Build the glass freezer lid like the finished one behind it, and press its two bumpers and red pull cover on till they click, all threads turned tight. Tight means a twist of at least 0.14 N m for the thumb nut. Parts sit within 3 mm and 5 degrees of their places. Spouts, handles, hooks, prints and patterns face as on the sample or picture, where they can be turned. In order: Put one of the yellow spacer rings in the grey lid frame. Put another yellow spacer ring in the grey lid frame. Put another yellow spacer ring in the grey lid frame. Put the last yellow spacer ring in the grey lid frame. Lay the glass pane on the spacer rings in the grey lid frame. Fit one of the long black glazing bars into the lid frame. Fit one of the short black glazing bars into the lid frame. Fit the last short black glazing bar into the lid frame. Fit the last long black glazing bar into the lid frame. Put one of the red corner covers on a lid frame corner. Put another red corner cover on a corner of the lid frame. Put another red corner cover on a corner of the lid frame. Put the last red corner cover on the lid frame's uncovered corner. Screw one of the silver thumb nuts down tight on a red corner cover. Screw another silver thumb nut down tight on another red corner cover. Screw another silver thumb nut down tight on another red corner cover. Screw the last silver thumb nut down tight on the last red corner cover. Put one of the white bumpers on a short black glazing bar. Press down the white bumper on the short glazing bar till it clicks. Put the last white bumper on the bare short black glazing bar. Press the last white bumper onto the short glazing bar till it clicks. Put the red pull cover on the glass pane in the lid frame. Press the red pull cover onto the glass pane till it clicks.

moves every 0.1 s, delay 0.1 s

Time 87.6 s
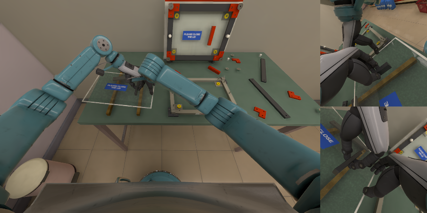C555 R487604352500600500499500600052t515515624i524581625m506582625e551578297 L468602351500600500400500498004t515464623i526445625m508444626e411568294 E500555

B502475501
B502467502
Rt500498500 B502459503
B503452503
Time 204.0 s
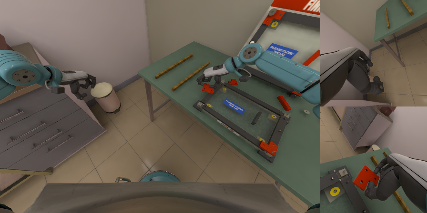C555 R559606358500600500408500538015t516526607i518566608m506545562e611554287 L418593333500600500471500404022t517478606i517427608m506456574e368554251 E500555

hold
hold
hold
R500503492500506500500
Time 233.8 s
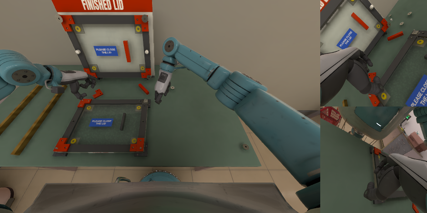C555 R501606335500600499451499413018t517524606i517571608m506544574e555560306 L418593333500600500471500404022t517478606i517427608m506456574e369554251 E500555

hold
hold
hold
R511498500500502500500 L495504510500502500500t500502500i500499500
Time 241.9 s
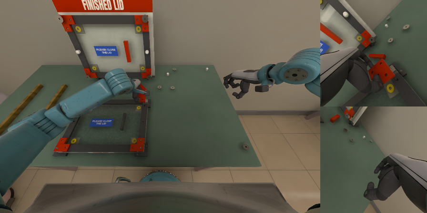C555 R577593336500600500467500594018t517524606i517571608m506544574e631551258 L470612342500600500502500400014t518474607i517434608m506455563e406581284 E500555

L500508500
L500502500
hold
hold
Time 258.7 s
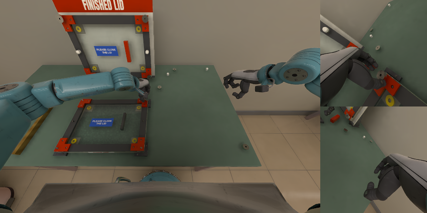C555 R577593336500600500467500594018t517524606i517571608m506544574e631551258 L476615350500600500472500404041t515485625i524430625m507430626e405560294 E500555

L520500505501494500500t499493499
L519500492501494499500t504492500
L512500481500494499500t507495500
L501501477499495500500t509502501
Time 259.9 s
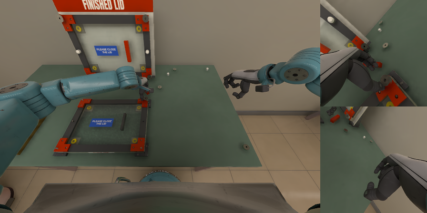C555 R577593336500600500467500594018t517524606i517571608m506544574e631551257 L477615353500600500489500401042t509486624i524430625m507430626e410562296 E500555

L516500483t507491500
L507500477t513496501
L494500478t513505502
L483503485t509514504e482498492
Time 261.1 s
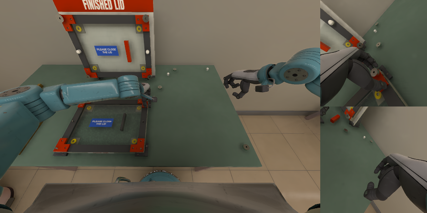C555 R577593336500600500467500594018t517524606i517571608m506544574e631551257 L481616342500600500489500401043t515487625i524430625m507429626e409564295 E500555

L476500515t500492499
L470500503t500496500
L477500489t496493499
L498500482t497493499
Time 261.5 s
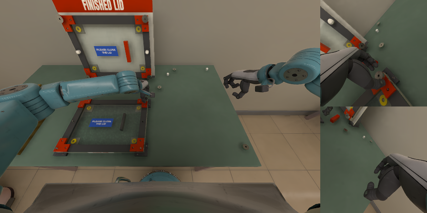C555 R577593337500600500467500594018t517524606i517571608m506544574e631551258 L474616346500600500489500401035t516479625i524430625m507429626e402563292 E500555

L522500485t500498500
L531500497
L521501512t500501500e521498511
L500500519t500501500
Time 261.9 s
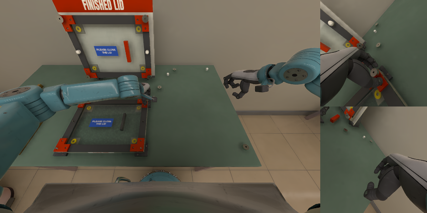C555 R577593336500600500467500594018t517524606i517571608m506544574e631551258 L481616342500600500489500401032t515476624i524430625m507429626e409564295 E500555

L477499515
L469500502
L475501488t494497500
L496500482t493494499
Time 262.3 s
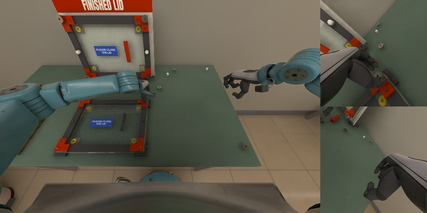C555 R577593337500600500467500594018t517524606i517571608m506544574e631551258 L474616346500600500490500401035t518480625i524430625m507429626e402563292 E500555

L522500485t498498500
L531500498
L522501512t501501500e522498512
L500500519
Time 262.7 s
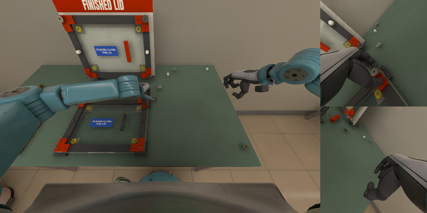C555 R577593336500600500467500594018t517524606i517571608m506544574e631551258 L481616342500600500489500401032t514476625i524429625m507429626e409564295 E500555

L477499515t501500500
L469499503
L476500489t495496499
L498501482t495494499
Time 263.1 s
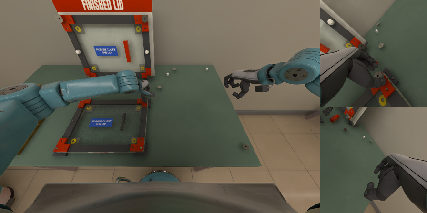C555 R577593337500600500467500594018t517524606i517571608m506544574e631551258 L474615346500600500490500401035t517479625i524430625m507429626e402562292 E500555

L523501485t499498500
L531500497
L521500512t500501500
L503500516e508495505
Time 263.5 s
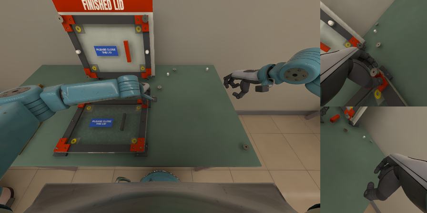C555 R577593336500600500467500594018t517524606i517571608m506544574e631551257 L481616342500600500489500401032t515476624i524429625m507429626e409564295 E500555

L488500504
L484499494
L490500494
hold
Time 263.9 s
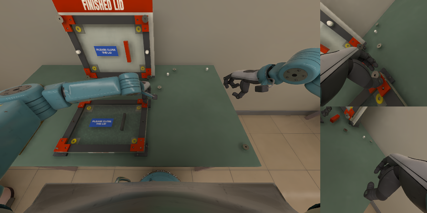C555 R577593337500600500467500594018t517524606i517571608m506544574e631551258 L478616344500600500489500401033t515477624i524430625m507429626e406563294 E500555

hold
L500500500
Lt500498500i500502500m500503500
Lt500495500i500504500m500506500
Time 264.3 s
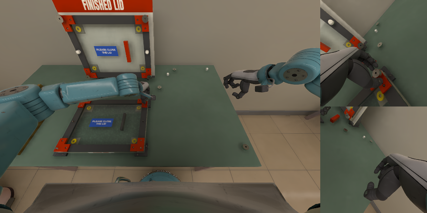C555 R577593337500600500467500594018t517524606i517571608m506544574e631551258 L478616344500600500489500401032t515477624i524430625m507430626e406563293 E500555

Li500504500
Lt500496500i500505500m500506500
Lt500496500i500505500m500506500
Lt500501500i500505500m500506500
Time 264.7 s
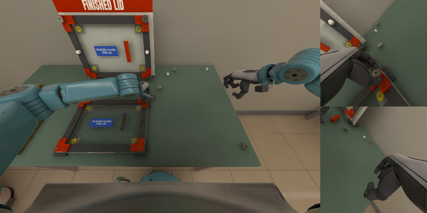C555 R577593337500600500467500594018t517524606i517571608m506544574e631551258 L478616344500600500489500401022t515473624i524435625m507436626e406563293 E500555

Li500505500m500501499
Lt501491498i499503499m499505498
Lt502480495i498506498m499509496
Lt502478493i498507497m499510496
L500500500500501500500t502482494m500509496
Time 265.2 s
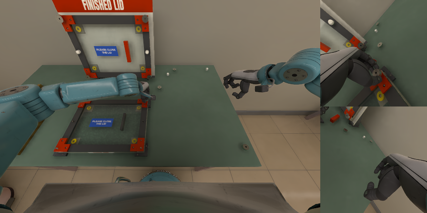C555 R577593337500600500467500594018t517524606i517571608m506544574e631551258 L478616344500600500489500401017t515470624i524438625m506439625e406563293 E500555

L500500500500507500500t502482494i499509497m500510496
L500500500500514500500
L500500500500522500500
L500500500500527500500
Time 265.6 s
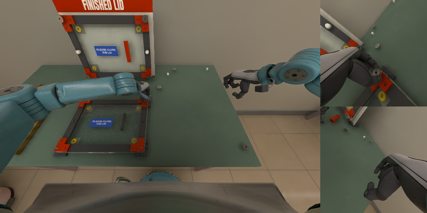C555 R577593337500600500467500594018t517524606i517571608m506544574e631551258 L477616344500600500471500404017t517470624i524438625m507440625e402562292 E500555

L500500500500528500500t499479493i498510497
L501500499499529500500t498477492i498512496m499510495
L501500499499529500500t497475491i497513496m499511495e494487500
L500500499500529500500
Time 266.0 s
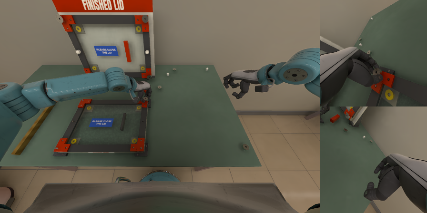C555 R577593337500600500467500594018t517524606i517571608m506544574e631551257 L477616344500600500435500424015t519469624i524438625m505441625e398558291 E500555

L500500499500529500500t496476491
L500500499500528501500t494476491i498514495
L501500500500522501500
L500500500500515500500
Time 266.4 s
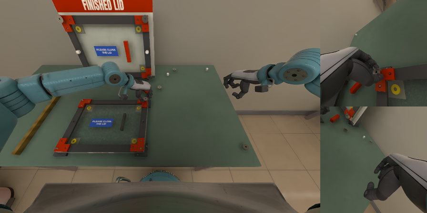C555 R577593337500600500467500594018t517524606i517571608m506544574e631551258 L477616344499600500412499453014t522469624i524437626m505442625e399555292 E500555

L500500500500512500500t491476491
L500500500500511500500
L500500500500510500500t488476491m501508496
L500500500500510500500
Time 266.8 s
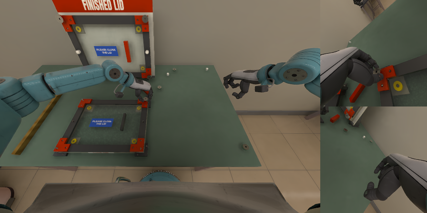C555 R577593337500600500467500594018t517524606i517571608m506544574e631551258 L477616344500600500406500467014t522469624i524436626m505442625e400556292 E500555

L500500500500497500500
Lt487476490m500508497
hold
hold
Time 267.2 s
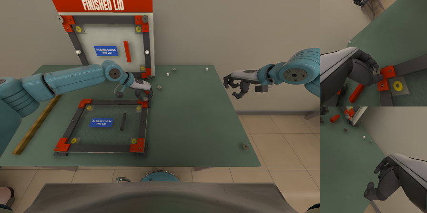C555 R577593337500600500467500594018t517524606i517571608m506544574e631551258 L477616344500600500407500464015t520469624i524436626m506441625e400556292 E500555

Lt488476490m500509496
Lt494488496i499508498m500505498
Lt501500500i500501500m501500500
Lt500501500i500499500m500499500
Lt499501500i500498500m500498500
Lt498501500i500498500m500497500
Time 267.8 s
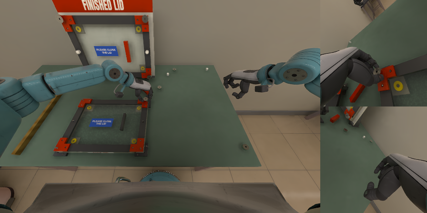C555 R577593337500600500467500594018t517524606i517571608m506544574e631551258 L477616344500600500407500464019t521471625i524435626m506441625e400556292 E500555

Lt499502500i500498500m500497500
Lt497506500i499495499m500490500
Lt496505500m501489500
Lt496502500i500499500m501493500
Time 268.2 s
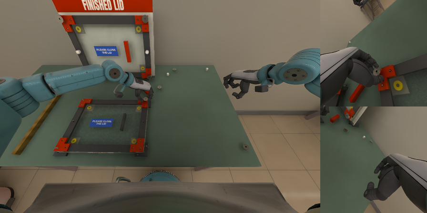C555 R577593337500600500467500594018t517524606i517571608m506544574e631551258 L477616344500600500407500464028t519475625i524431625m506433625e400556292 E500555

Li500501500m501499500
L501493501500499500500
L502482503500497500500
L507476512500493500500t499501500i500499500m500499500
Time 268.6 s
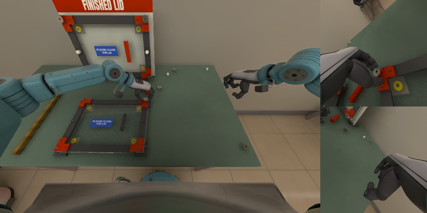C555 R577593337500600500467500594018t517524606i517571608m506544574e631551258 L478614344500600500407500463031t516476625i524430625m507430625e400555293 E500555

L516479525500489500500
L524486536500487500500
L527493542500486500500
L527500542500485500500e544496517
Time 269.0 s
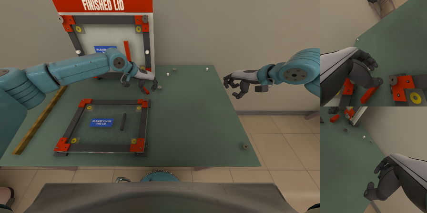C555 R577593337500600500467500594018t517524606i517571608m506544574e631551258 L485606356500600500414500449032t515477625i524430625m507429625e411552299 E500555

L527506542501485500500e548498514
L523513536501486500500
L516523525501488500500
L508527514501491500500
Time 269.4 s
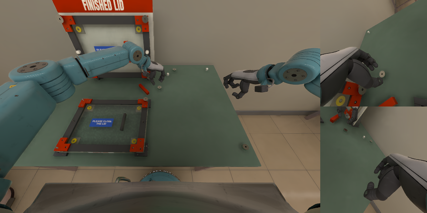C555 R577593337500600500467500594018t517524606i517571608m506544574e631551258 L495610372500600499426499433032t515477625i524429625m507429625e430553304 E500555

L503525506
L501517501
L500508500
hold
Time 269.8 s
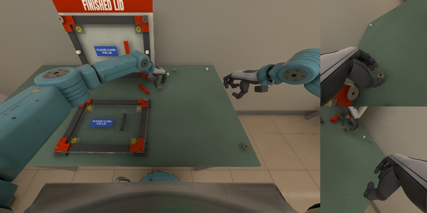C555 R577593337500600500467500594018t517524606i517571608m506544574e631551258 L496618374500600500430500428032t515477625i524429625m507429625e433557304 E500555

hold
hold
L500503501
L500506501
L500510501
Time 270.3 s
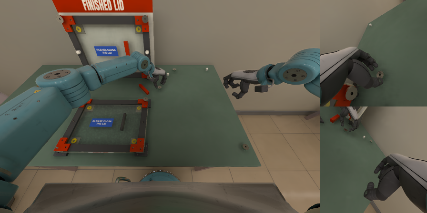C555 R577593337500600500467500594018t517524606i517571608m506544574e631551258 L496619374500600500430500428032t515477625i524429625m507429625e434558303 E500555

L500511500
L500509500
L500505500t500496500i500503500m500503500
L500503500t500494500i500505500m500505500
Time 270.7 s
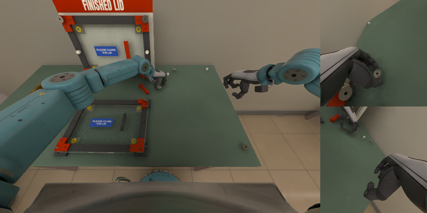C555 R577593337500600500467500594018t517524606i517571608m506544574e631551258 L496623375500600500430500428032t515477625i524430625m507429625e435560303 E500555

L500502500m500505500
Lt500495500i500505500m500505500
Lt500496500i500505500m500505500
Lt500501500i500501500m500505500
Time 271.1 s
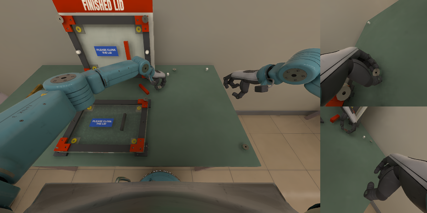C555 R577593337500600500467500594018t517524606i517571608m506544574e631551258 L496624375500600500430500428021t515471625i524435626m507435625e435560303 E500555

Lt500498499i500501499m500501499
Lt501492498i499503499m499502499
Lt501487497i499505499m499503499
Lt501490498i499504499m500503499
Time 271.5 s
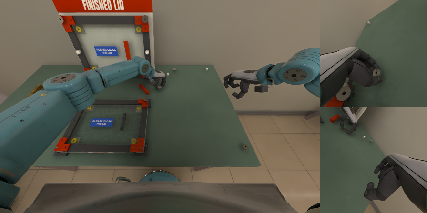C555 R577593337500600500467500594018t517524606i517571608m506544574e631551258 L496624374500600500430500428019t515470624i524436625m506437625e435560303 E500555

L500493500i499506498m500504498
L500482500t501491497
L502468498500498500500
L505458493500495500500t501490497i499505499e487473505
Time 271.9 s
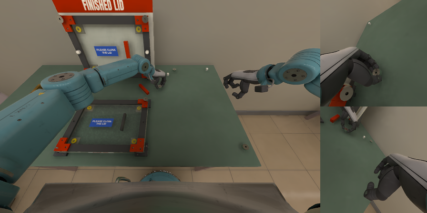C555 R577593337500600500467500594018t517524606i517571608m506544574e631551258 L496619374500600500430500428018t515470624i524436625m506437625e433557304 E500555

L504463484500492500500e481472504
L498478473500490500500t501489497i499506499
L484492470500488500500t501488496i499507498m500505498
L466497477500488500500t501487496
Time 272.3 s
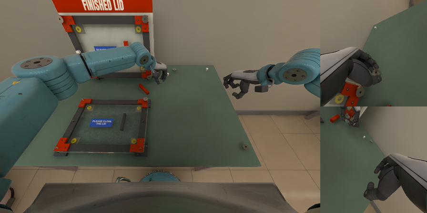C555 R577593337500600500467500594018t517524606i517571608m506544574e631551258 L496606366500600501440500420018t515469624i524436626m506437625e422548303 E500555

L454499484499488500500
L449500488499488500500
L449500490499489500500e459496482
L449500491499489500500e462495480
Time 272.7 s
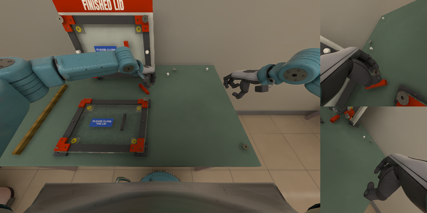C555 R577593337500600500467500594018t517524606i517571608m506544574e631551258 L477606359500600501455501411018t515469624i524436625m506437625e404547296 E500555

L448500491500488500500e464496478
L448501491500488500500
L448501491499489500500
L449500491499489500500
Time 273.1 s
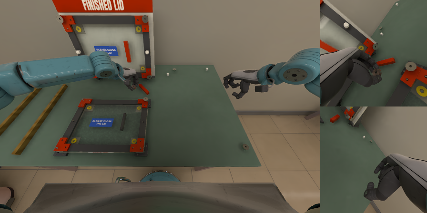C555 R577593337500600500467500594018t517524606i517571608m506544574e631551258 L458606355500600501469501405018t515469624i524436625m506437625e392546289 E500555

L449499491500488500500
L449499491500488500500e475494473
L448500491500489501500
L448500491500489501500
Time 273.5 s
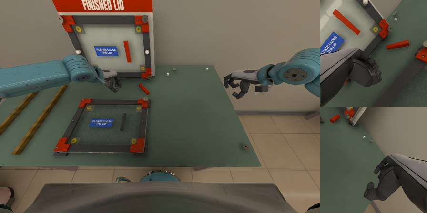C555 R577593336500600500467500594018t517524606i517571608m506544574e631551258 L434606351500600501487501401018t515469624i524436625m506437625e378544273 E500555

L449500491499488500500
L449500491499488500500
L449500491500489500500
L449500491500489500500
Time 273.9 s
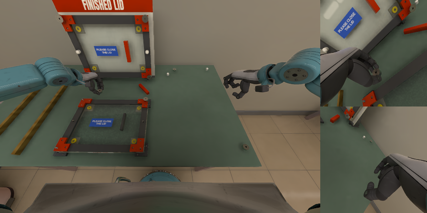C555 R577593336500600500467500594018t517524606i517571608m506544574e631551257 L412606346500600500504500400018t515469624i524436625m506437625e371544261 E500555

L453502492500491500500t500488497i499508498
L460505493500495501500
L470509495500498501500
L482513497
